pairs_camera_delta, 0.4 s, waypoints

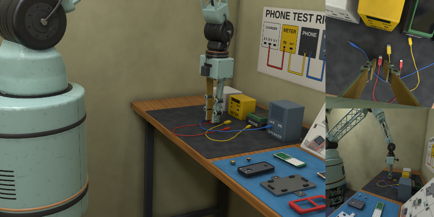R 202 29 1584, -3 96 29, 49 27 -83, 30. Base. Camera 523, 3 -95 -30

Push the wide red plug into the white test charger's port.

position x=+0 y=+7 z=+3 rotation rx=+0.3 ry=+0.1 rz=-0.3 | base forward=+0 left=+0 turn_left=+0.0
